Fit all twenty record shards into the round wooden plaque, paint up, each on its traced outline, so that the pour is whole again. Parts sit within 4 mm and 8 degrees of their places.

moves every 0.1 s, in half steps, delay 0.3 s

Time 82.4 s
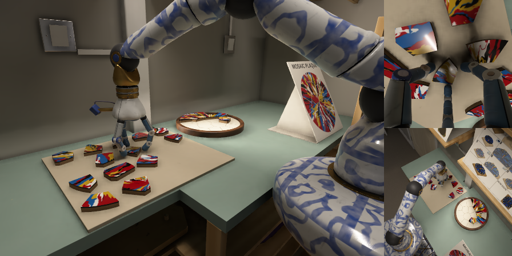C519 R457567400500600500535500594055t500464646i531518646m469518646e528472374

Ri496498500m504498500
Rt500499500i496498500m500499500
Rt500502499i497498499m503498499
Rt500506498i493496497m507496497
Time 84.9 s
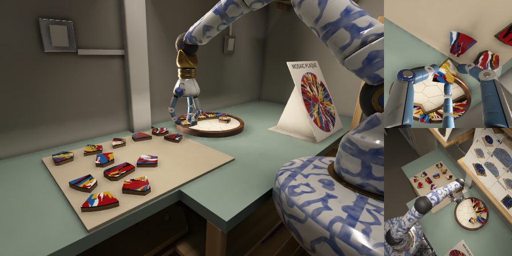C519 R500558443500600500418500557043t500471646i525515646m474515646e559459399

R584500581501428498500
R584500581500428500500
R582502580500430500500
R576504575501432498500
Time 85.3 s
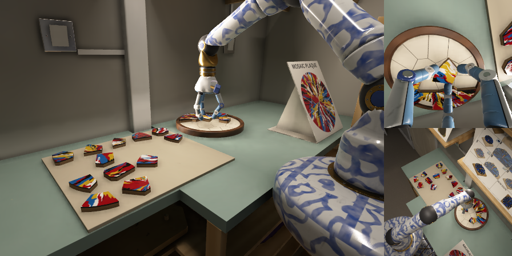C519 R519558462500600500400500505043t500471646i525515646m474515646e571462408

R568506569501438498500
R555508554501452498500
R538510536502468501500
R520506517502484501500
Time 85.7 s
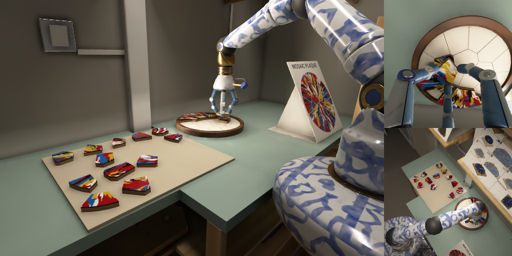C519 R536559479500600499411500455043t500471646i525515646m474515646e581469416

hold
R498500499501500498500
hold
R500500500e506504502
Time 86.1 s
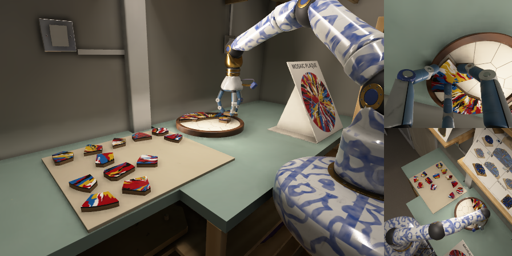C519 R541560484500600500418499442043t500471646i525515646m474515646e584471419

R502504501
R503508502503502500500
R502510501
R500510500
